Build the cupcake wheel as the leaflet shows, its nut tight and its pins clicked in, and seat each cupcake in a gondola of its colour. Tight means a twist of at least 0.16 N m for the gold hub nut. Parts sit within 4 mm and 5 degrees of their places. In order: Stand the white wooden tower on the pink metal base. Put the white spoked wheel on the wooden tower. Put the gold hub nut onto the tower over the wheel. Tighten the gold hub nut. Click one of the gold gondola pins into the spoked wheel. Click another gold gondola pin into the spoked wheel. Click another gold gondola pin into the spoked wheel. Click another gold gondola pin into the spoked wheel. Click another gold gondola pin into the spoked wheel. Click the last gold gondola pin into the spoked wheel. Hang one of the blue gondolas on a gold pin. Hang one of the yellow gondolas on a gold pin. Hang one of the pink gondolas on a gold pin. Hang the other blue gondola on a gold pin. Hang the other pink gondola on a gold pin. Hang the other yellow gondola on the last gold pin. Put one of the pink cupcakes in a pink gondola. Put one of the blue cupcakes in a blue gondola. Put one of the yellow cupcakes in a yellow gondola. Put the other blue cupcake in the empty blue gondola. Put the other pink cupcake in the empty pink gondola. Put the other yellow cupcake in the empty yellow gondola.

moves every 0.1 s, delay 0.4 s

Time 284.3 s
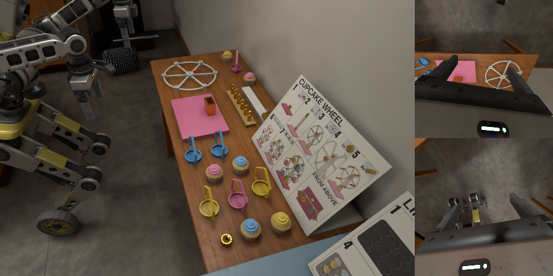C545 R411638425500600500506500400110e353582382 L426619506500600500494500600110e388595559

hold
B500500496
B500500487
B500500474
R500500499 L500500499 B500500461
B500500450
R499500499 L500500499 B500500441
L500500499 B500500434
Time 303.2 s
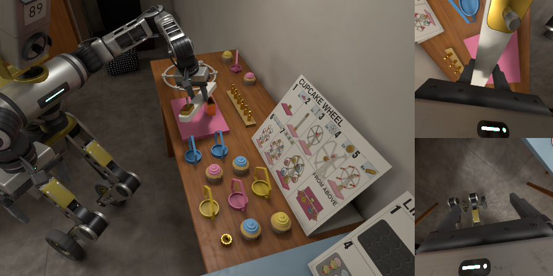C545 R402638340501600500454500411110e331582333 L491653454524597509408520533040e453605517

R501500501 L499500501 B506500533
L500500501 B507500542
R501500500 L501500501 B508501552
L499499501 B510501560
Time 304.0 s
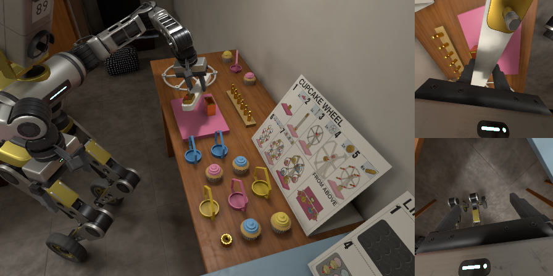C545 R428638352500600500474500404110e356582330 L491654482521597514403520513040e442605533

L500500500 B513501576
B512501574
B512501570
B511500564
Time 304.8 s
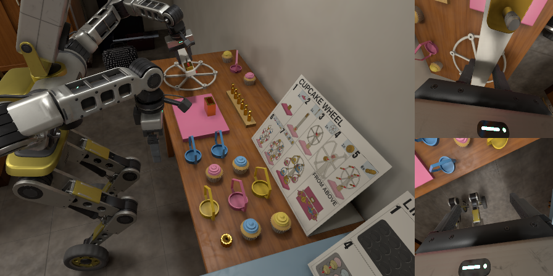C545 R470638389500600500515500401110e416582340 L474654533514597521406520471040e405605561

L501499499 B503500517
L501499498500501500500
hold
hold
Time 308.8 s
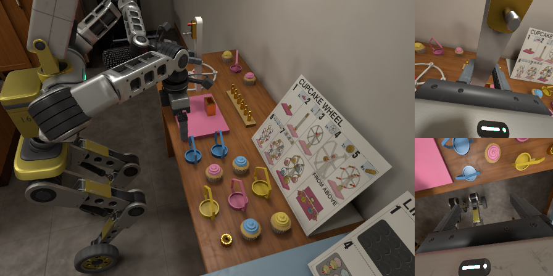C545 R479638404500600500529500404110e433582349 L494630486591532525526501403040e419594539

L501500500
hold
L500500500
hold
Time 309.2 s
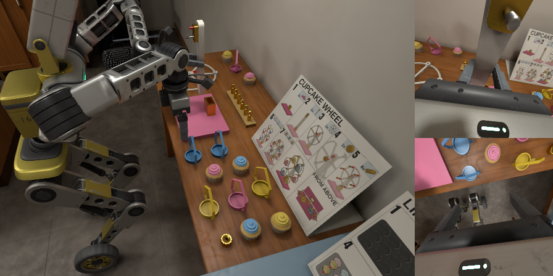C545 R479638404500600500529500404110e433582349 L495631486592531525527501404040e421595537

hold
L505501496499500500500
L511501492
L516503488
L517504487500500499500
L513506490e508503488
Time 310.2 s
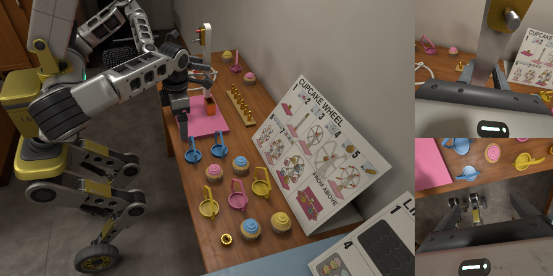C545 R479638404500600500529500404110e433582349 L502633480592531525527500404040e426597531

L500508500
L500507500
L500506500
L500507500
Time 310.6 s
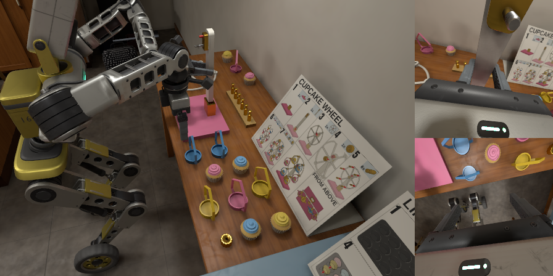C545 R479638404500600500529500404110e433582349 L503637479592531525527500404040e427599530

hold
L499500499
hold
hold
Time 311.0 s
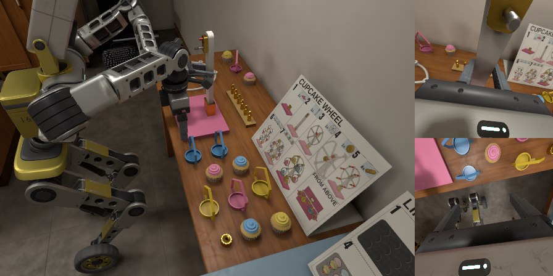C545 R479638404500600500529500404110e433582349 L504640480592530526527500404040e428600530

L500508500
L500516500
L501521500
L500522500
L500519500e504508498
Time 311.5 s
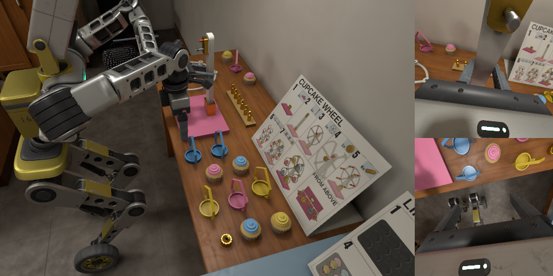C545 R479638404500600500529500404110e433582349 L504640480592530526527500404040e428601530

L500514500
L500509500
L500506500
L500503500
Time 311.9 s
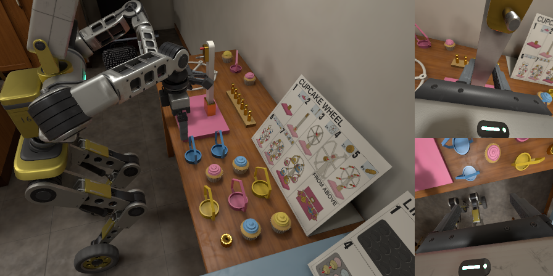C545 R479638404500600500529500404110e433582349 L504650480592531525527500404040e431606529

hold
hold
L500500500500500500500
hold
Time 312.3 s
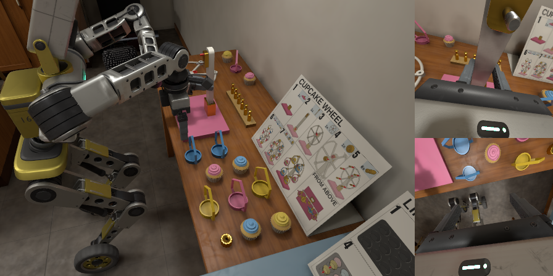C545 R479638404500600500529500404110e432582349 L504653480592530525527500404040e431607529

hold
hold
L500500500500500500531
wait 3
L499500500
L495499498
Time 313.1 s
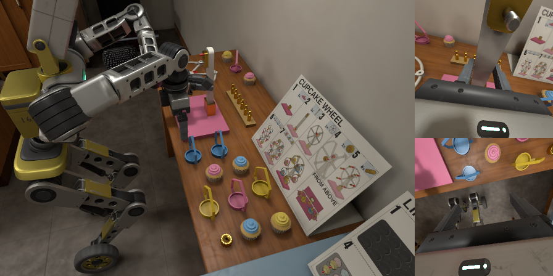C545 R479638404500600500529500404110e433582349 L504653480592530526527500404070e431607529

L490498497
L484495495
L480493495
L480493495500500501500
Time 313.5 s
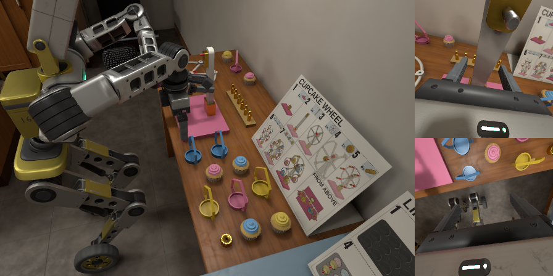C545 R479638404500600500529500404110e433582349 L503653480592530526527500404071e431607529

L483495500499501502505
L488497509499501504500
L494500520499501508500e486492521
L501503531499502512500e479493531
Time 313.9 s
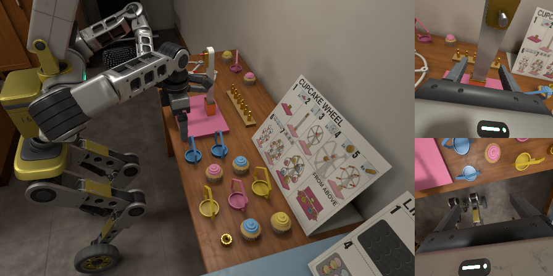C545 R479638404500600500529500404110e433582349 L495650477592531525527500404071e430605529

L504506540499502514500e473497538
L505507545499502516500e470499537
L503507545498502517500e470499533
L500506544497502517500e472500527
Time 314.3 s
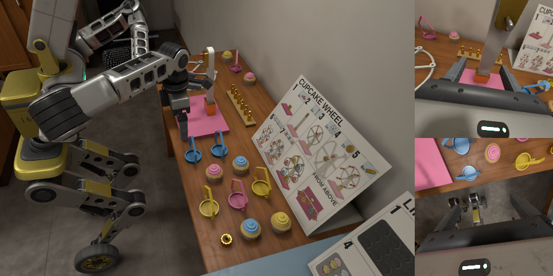C545 R479638404500600500529500404110e433582348 L491650483589539523525501403076e424602539

L497506542498501518500
L494505540498501518500
L492505537497501518500
L490505536497500517500
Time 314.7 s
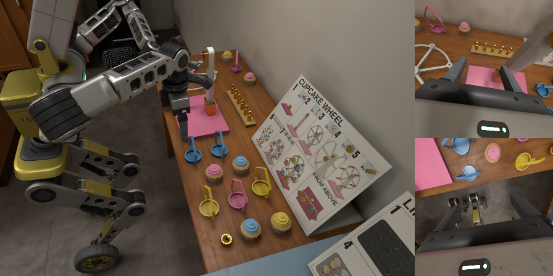C545 R479638404500600500529500404110e433582348 L493653503577561519521504402076e411602553

L489504535498500517500
L488504534498501518500
L488505535497501518500
L488505536496501517500e496502503
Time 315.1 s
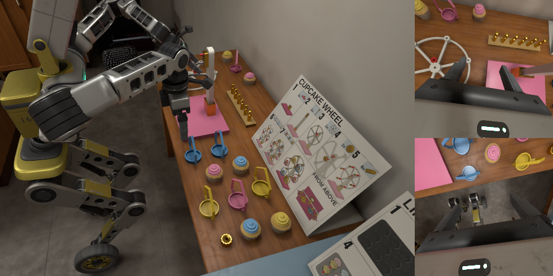C545 R479638404500600500529500404110e433582348 L490655523556582515519505402076e403604560

L488505537496502517500
L490505536496502517500
L491507534496502516500
L492508531497503513500
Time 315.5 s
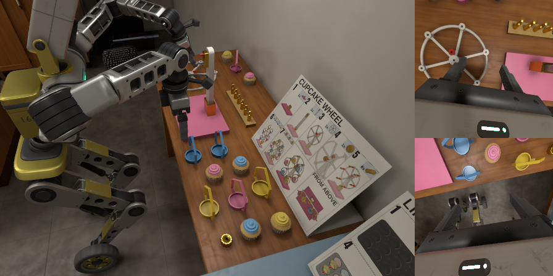C545 R479638404500600500529500404110e433582348 L485657536535593511516505401076e400605562

L494510526497503511500
L496513519498502508500
L497514512499501505500
L498511506
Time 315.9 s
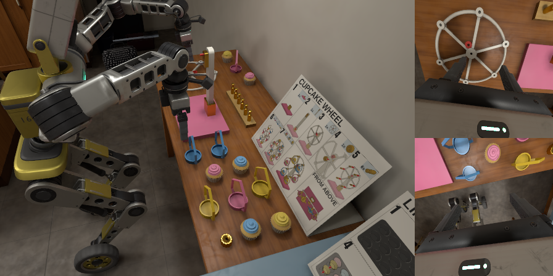C545 R479638404500600500529500404110e433582348 L480660552511599503512502401076e403608561

L500507502
hold
hold
L500500500
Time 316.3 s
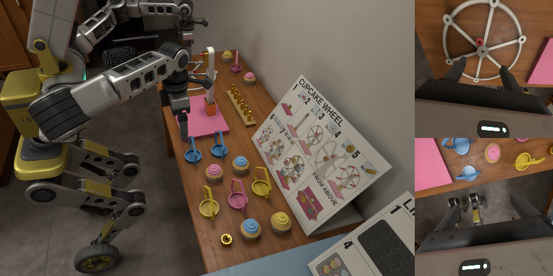C545 R479638404500600500529500404110e432582349 L478665559500600500509500400076e406611561

hold
L500500500500500501500
hold
L500501500500500500500
hold
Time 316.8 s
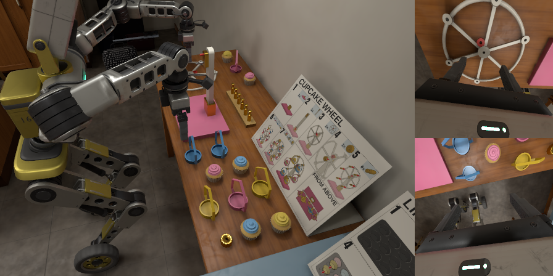C545 R479638404500600500529500404110e433582349 L479666560501600500509500400076e406611561

L500500500
L500502499
L500510499
L500519500
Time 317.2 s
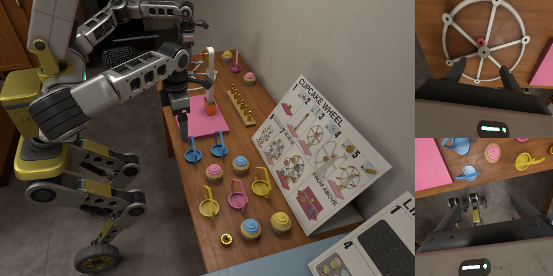C545 R479638404500600500529500404110e433582349 L478667560500600500509500400076e406612561

L499529500
L499535500
L499534500500499500500
L500530499
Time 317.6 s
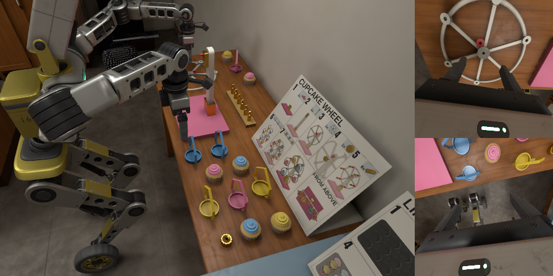C545 R479638404500600500529500404110e433582349 L479672559500600500509500400076e406613561

L500524499e503505499
L500517500e502503499
L500510500
L500507500
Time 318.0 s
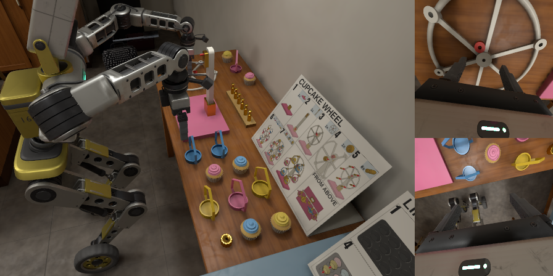C545 R479638404500600500529500404110e433582349 L478686559500600500510500401076e407619562

hold
hold
L500500500500500500460
L500500500500500500460
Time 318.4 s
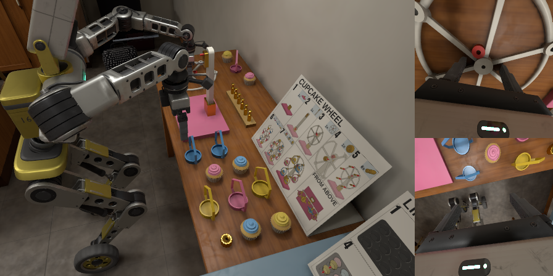C545 R479638404500600500529500404110e432582349 L478691559500600500510500401076e408621562

L500500500500500500460
L500500500500500500460
L500500500500500500460
L500500500500500500460
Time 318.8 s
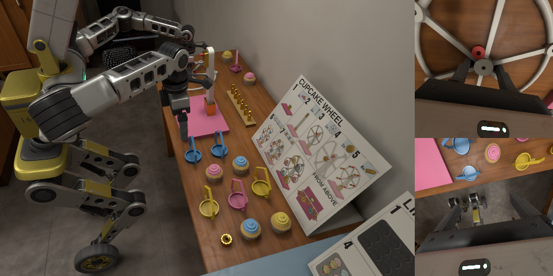C545 R479638404500600500529500404110e432582349 L478691559500600500510500401054e408621562

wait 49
L500491500
L500482500
L500475500
L500474500
L497475497501501499500
L494477492502502497500
